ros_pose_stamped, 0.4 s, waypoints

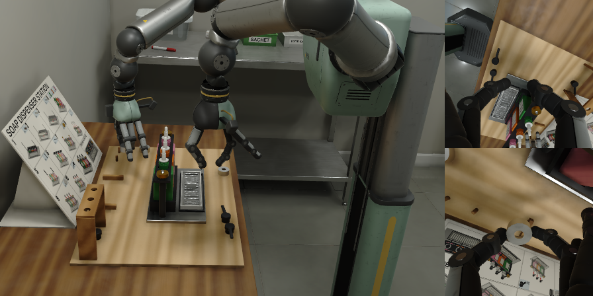R 630 -114 108, 0 0 -100, -51 86 0, 29, tips 0 -24 144, 23 86 142, 0 23 146, -23 82 143. L 396 251 250, 0 0 -100, 94 33 0, 21, tips 0 20 145, 23 -102 129, 0 -19 147, -23 -103 129. Base. Camera 453 1257 764, -7 -90 -43, -100 5 6
right_pose: {position: {x: 0.6295, y: -0.1137, z: 0.1080}, orientation: {x: -0.264, y: 0.965, z: 0.002, w: 0.002}}
right_gripper: {position: 0.0286}
right_thumb: {thumb_x: 0.0000, thumb_y: -0.0237, thumb_z: 0.1443}
right_index: {index_x: 0.0230, index_y: 0.0858, index_z: 0.1415}
right_middle: {middle_x: 0.0000, middle_y: 0.0226, middle_z: 0.1460}
right_ring: {ring_x: -0.0230, ring_y: 0.0823, ring_z: 0.1429}
left_pose: {position: {x: 0.3958, y: 0.2515, z: 0.2504}, orientation: {x: 0.580, y: 0.815, z: 0.001, w: 0.001}}
left_gripper: {position: 0.0215}
left_thumb: {thumb_x: 0.0000, thumb_y: 0.0203, thumb_z: 0.1449}
left_index: {index_x: 0.0230, index_y: -0.1024, index_z: 0.1294}
left_middle: {middle_x: 0.0000, middle_y: -0.0188, middle_z: 0.1468}
left_ring: {ring_x: -0.0230, ring_y: -0.1026, ring_z: 0.1291}
base: {forward: 0.0000, left: 0.0000, turn_left: 0.000}

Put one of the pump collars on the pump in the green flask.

right_pose: {position: {x: 0.6044, y: -0.0753, z: 0.1990}, orientation: {x: -0.452, y: 0.892, z: 0.002, w: 0.002}}
right_gripper: {position: 0.0141}
right_thumb: {thumb_x: 0.0000, thumb_y: -0.0084, thumb_z: 0.1387}
right_index: {index_x: 0.0230, index_y: 0.0818, index_z: 0.1435}
right_middle: {middle_x: 0.0000, middle_y: -0.0014, middle_z: 0.1370}
right_ring: {ring_x: -0.0230, ring_y: 0.0773, ring_z: 0.1449}
left_pose: {position: {x: 0.3959, y: 0.2515, z: 0.2504}, orientation: {x: 0.580, y: 0.815, z: 0.001, w: 0.001}}
left_gripper: {position: 0.0216}
left_thumb: {thumb_x: 0.0000, thumb_y: 0.0204, thumb_z: 0.1449}
left_index: {index_x: 0.0230, index_y: -0.1027, index_z: 0.1292}
left_middle: {middle_x: 0.0000, middle_y: -0.0189, middle_z: 0.1468}
left_ring: {ring_x: -0.0230, ring_y: -0.1025, ring_z: 0.1292}
base: {forward: 0.0001, left: -0.0001, turn_left: 0.000}
